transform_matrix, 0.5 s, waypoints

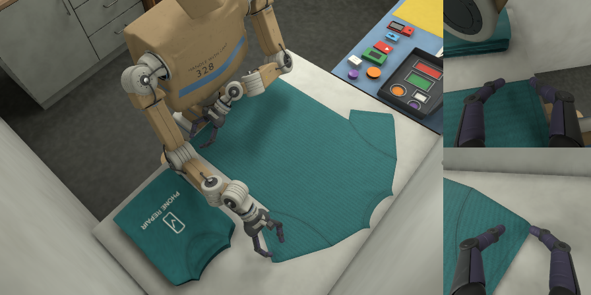R 647 -345 44, 70 -1 -71, -1 -100 0, 41, tips 0 -29 146, 0 29 147. L 181 -220 44, -12 -81 -57, -99 15 0, 42, tips 0 29 146, 0 -29 147. Base. Camera 746 -611 1163, -37 33 -87, 74 66 -6
right matrix: 0.712 -0.010 0.702 0.647 -0.008 -1.000 -0.006 -0.345 0.702 -0.001 -0.712 0.044; gripper: 0.041; thumb: 0.000 -0.029 0.146; index: 0.000 0.029 0.147
left matrix: -0.082 -0.989 -0.122 0.181 -0.569 0.147 -0.809 -0.220 0.818 0.003 -0.575 0.044; gripper: 0.042; thumb: 0.000 0.029 0.146; index: 0.000 -0.029 0.147
base: 0.000 0.000 0.000

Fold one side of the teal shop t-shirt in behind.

right matrix: 0.712 -0.010 0.702 0.659 -0.008 -1.000 -0.006 -0.343 0.702 -0.001 -0.712 0.016; gripper: 0.042; index: 0.000 0.029 0.146
left matrix: -0.062 -0.994 -0.092 0.179 -0.571 0.111 -0.813 -0.226 0.819 0.002 -0.574 0.015; thumb: 0.000 0.030 0.146
